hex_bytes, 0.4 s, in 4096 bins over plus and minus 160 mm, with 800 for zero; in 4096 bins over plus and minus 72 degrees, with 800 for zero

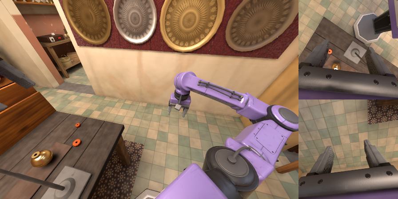R 154 432 375, 0 100 0, -98 0 20, 70. L -334 150 192, 39 92 8, 19 0 -98, 84. Base. Head -33 41. Camera 622, 0 66 75, 100 0 0

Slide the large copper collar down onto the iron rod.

8008008008008008004168008008008008008001B47FF800992800800
